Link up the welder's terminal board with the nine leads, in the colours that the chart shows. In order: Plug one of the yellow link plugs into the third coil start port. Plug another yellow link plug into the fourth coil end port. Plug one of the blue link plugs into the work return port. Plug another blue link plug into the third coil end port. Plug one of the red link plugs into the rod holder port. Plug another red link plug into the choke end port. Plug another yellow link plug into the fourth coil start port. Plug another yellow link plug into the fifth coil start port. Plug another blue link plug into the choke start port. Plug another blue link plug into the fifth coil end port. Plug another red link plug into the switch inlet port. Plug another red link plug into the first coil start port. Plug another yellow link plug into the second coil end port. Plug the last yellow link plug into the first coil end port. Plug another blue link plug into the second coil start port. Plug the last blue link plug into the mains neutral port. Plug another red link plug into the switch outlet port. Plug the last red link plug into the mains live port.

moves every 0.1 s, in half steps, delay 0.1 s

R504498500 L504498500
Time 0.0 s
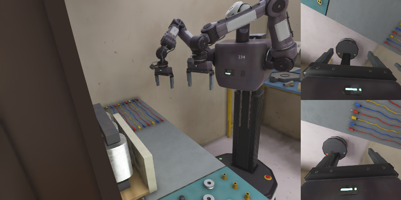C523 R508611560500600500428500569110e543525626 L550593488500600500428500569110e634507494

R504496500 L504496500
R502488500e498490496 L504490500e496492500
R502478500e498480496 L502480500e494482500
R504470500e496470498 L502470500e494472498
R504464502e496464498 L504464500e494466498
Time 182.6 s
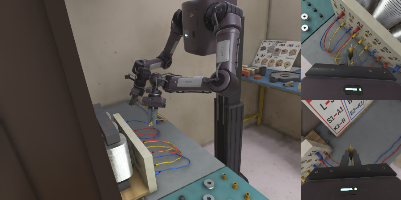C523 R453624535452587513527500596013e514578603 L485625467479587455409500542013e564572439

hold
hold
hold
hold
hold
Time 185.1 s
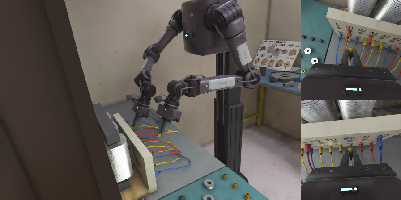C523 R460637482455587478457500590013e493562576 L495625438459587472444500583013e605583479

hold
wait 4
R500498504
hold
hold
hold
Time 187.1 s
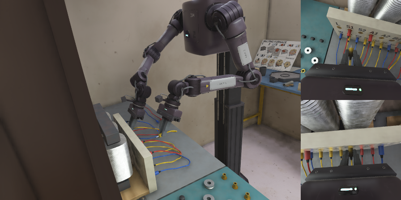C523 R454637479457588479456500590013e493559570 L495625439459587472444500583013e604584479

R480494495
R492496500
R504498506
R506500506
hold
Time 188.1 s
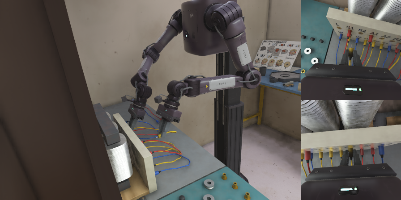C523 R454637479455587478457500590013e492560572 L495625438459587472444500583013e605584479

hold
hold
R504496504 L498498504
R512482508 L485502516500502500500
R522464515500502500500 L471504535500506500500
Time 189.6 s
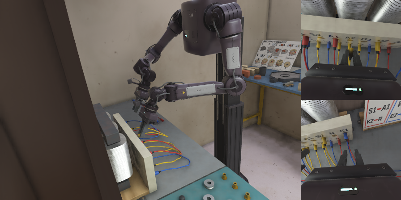C523 R460625511453587485471501596023e495565601 L470637461455587479457500591013e585587470

hold
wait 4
R502498500
hold
R502500500
hold
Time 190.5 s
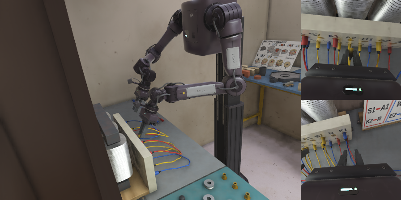C523 R460625511453587485471500596023e496565602 L470637461455587479457500591013e585587470

R502498500
L500498500
L498500494
L494502490
L492500490
L490498494
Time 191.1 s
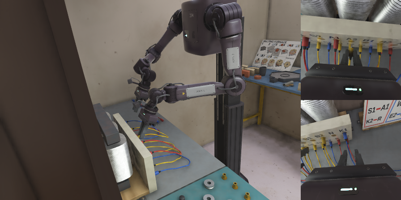C523 R460625511452587485471500596023e496565601 L469638460455587479457500590013e584587471

L488498494
L486498494
L480496491
L472494487
L474492487498500504500
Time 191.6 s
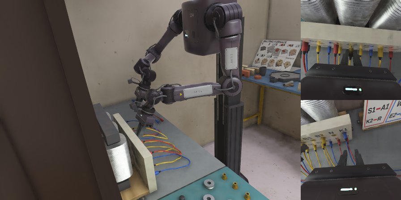C523 R460625511452587485471500596023e496565601 L466638458456587479457500590013e580587471

L476492489
L478492491
L482492491
L492496496
L504498502
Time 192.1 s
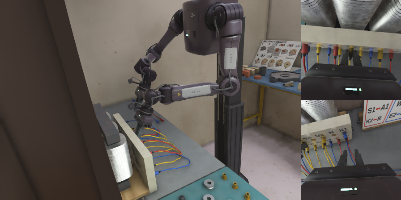C523 R461625511452587485471500596023e495565601 L464638457457588479457501590013e578587471

L506498504
L506498504
hold
hold
L504498504500500500510
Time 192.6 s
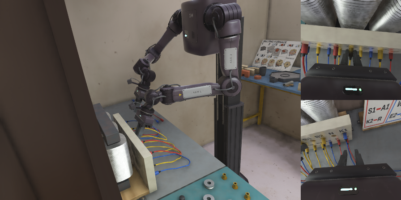C523 R460625511453587485471500596023e495565601 L464638457454586478457500590013e580587471

L506498504500500500509
hold
L506498504
hold
hold
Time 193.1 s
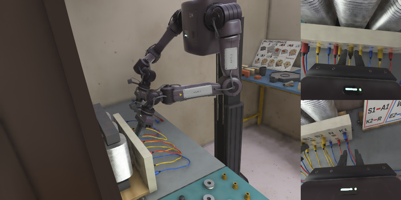C523 R460625511452587485471500596023e496565602 L465638458454586478457500590022e581587471

R500500504500502500500 L502496502
R498498514500508500500 L510482506
R497498528500512500500 L522468513
R497496544500518500500 L537460531500498498500
R496496558500524502500e519510521 L546460551500494498500
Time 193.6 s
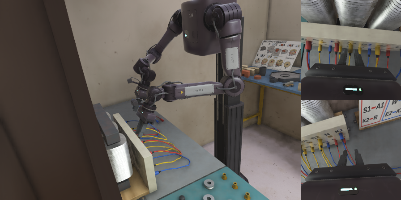C523 R459625515452587488477500597023e497566603 L468633460455586478457500590022e583587470

R494498564500528500500e523514519 L542482571500490500500
R492496564500528500500 L537508583500488500500
R490498562500528500500 L535522585500486500500
R490498564502528500500e548530514 L533524585500486500500
R494498564502528500500e556534512 L535522585500486500500
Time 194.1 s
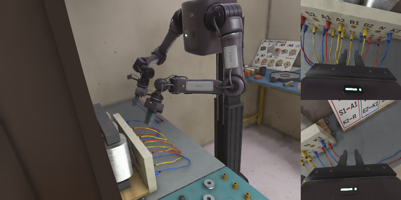C523 R456624533450587501504501600023e505571609 L479632480457586473448500585022e581583456

R496498564500528500500e554528512 L537522587500486498500
R494496564500528502500 L539522587500486498500
R494496564502528502500 L537522591502486500500
R494494562500528500500 L537522589502486500500
R496496560500528500500 L537520585500488498500e435490546
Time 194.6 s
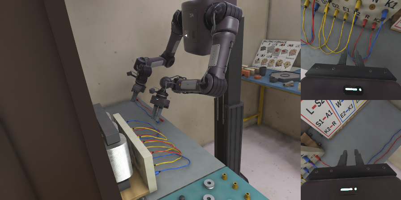C523 R454624551453587515530500595023e520579613 L488639504461586468436500577022e558579456

R498496554502524502500 L532516573500490498500
R497496544502520502500 L528514561500490500500
R499498530500514500500 L521510543500492500500
R501498518500508500500 L515504526
L508502512502500498500
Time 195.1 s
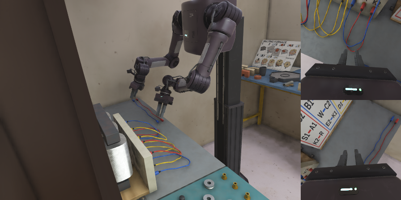C523 R453623563456587523548500588023e527581614 L494643521464586464429500571022e545577468

R502498500500502500500
hold
R502498498
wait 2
L504498498
R502498496
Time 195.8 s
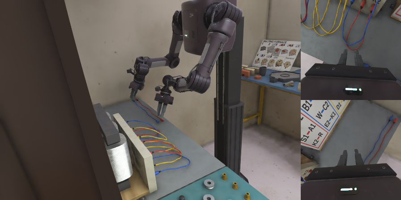C523 R453623564457587524549500587023e528581614 L495644522465587464429501571022e545578470

hold
R504498498
hold
hold
B502497498
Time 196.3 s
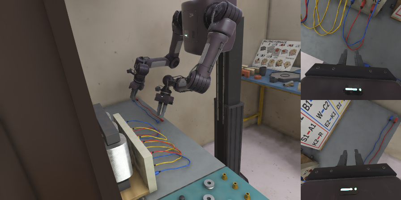C523 R453623564457587524549500587023e528581614 L495644522465587464429501571022e545578469

B509488492
B519476483
R492502506500500500500 B526465476
B531458471
B532456470
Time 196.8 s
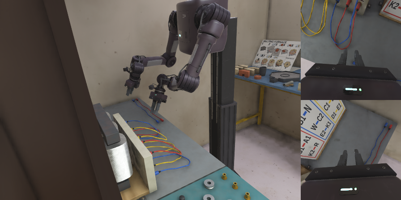C523 R443623579458586527554500584023e521581623 L483643535463587467434500575022e533578479

B531459472
B525466477
B518476483
B508489492
R508494492
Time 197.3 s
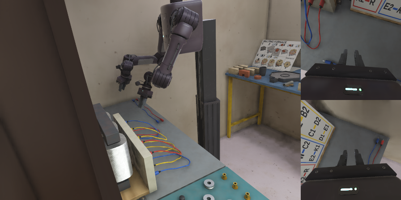C523 R427624607461587530561500579023e510581644 L463644560460587470441501580022e506577499

hold
hold
hold
hold
hold
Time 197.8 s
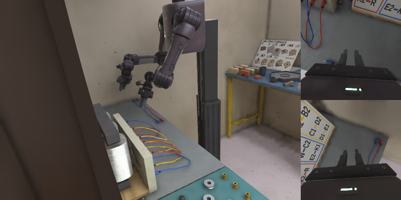C523 R428623606460586531561500579023e510581645 L464643558460587470440500580022e506578499

hold
hold
hold
R506502508500502500500 L508500496500492500500
R509506524 L510502496500484500500e496498504
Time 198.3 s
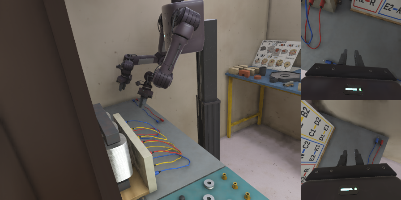C523 R428623606460587531561500579023e510581645 L464644558460587470440500580022e506578500

R511510538500504500500 L516502493500474500500e492496506
R515514546500506500500 L520502489500468500500e492496510
R517516545500508500500 L522504489500466500500e496498510
R517516545500508500500 L526506487500464500500e500502512
R519520545500508500500 L526506487502462500500e504504510
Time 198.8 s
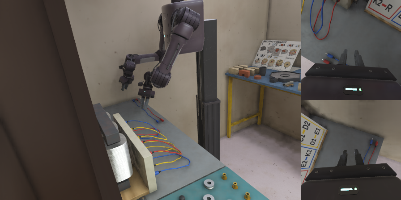C523 R432627618462587533565500576023e513578653 L469645556470587460420501560022e504577502

R517522545500510502500 L524504487502462500500e508506508
R517526545500510500500 L524506489500462500500e512508506
R517528545500510500500 L524508489500464500500e514508508
R517528543500512500500 L526510487500464500500e518510505
R515530542500514500500 L526510489500464500500e522512503
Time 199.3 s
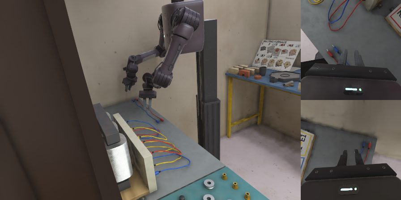C523 R436635631465587536572500569023e514570667 L475647554486587452404500528022e506578504

R517534537500514500500 L526512487500462500500e524514503
R515534538500514500500 L526514487500462500500e526512505
R513538534500516500500 L526516489500464500500e526512507
R513542532500516500500 L526518491500464502500
R513542528500516500500 L528520491500464502500
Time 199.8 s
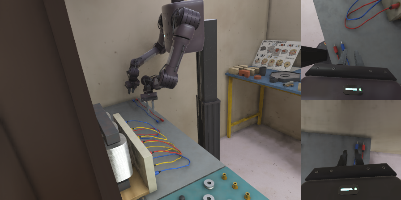C523 R439646642471587541582500558023e514564673 L482651551504587450400500492022e512581505

R513542526500518500500 L528522491500464500500e530512509
R511540518500516500500 L524522491500468500500
R510534512500514502500 L520520491500474500500
R506524508500510502500 L516514495502482500500
R504514506500506500500 L512510498500486500500
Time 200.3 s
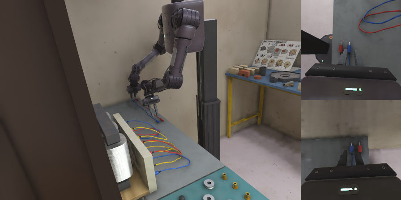C523 R442657648478587545590500545023e513565672 L488657549519586454407500462022e519584507

R504506502 L508506498500492500500
R504504500500502500500
hold
hold
hold
hold
